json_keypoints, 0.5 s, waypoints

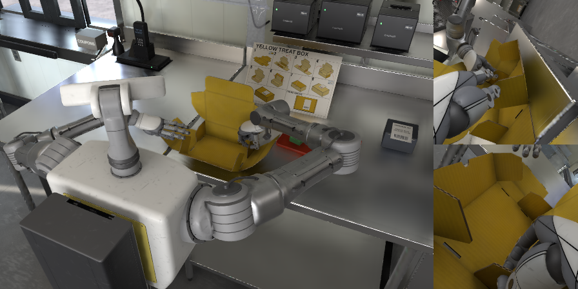R 683 -62 44, 18 -5 -98, 1 100 -5, 0, tips 18 42 121, 20 56 123, 7 48 68, -11 46 60. L 581 264 54, 47 -25 -85, -5 95 -30, 39, tips 30 -105 101, 29 -155 105, 4 -165 110, -19 -157 105. Base. Camera -410 -446 973, 70 34 -62, 43 -90 -1
{"right": {"points": [661.3, -55.8, 162.3, 683.0, -71.7, 44.9, 683.3, -51.7, 44.0], "thumb": [18.4, 42.1, 121.3], "index": [19.8, 55.9, 122.8], "middle": [7.3, 48.4, 68.1], "ring": [-11.3, 46.3, 59.9]}, "left": {"points": [524.9, 293.9, 156.1, 580.0, 292.2, 45.5, 582.7, 236.0, 63.4], "thumb": [30.5, -104.8, 100.9], "index": [28.9, -155.0, 104.9], "middle": [4.3, -165.3, 110.4], "ring": [-19.0, -156.7, 105.0]}, "base": [0.0, 0.0, 0.000]}

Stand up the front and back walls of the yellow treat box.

{"right": {"points": [662.4, -56.8, 152.6, 683.2, -73.2, 35.1, 683.4, -53.2, 34.0], "thumb": [20.4, 63.2, 112.4], "index": [24.5, 36.4, 110.6], "middle": [7.3, 48.5, 67.8], "ring": [-11.2, 45.5, 60.4]}, "left": {"points": [547.0, 296.0, 138.0, 595.9, 291.5, 24.6, 597.9, 235.4, 43.1], "thumb": [30.2, -104.9, 100.8], "index": [28.9, -156.6, 101.9], "middle": [5.0, -165.3, 111.0], "ring": [-18.9, -156.8, 104.9]}, "base": [0.1, -0.1, 0.000]}
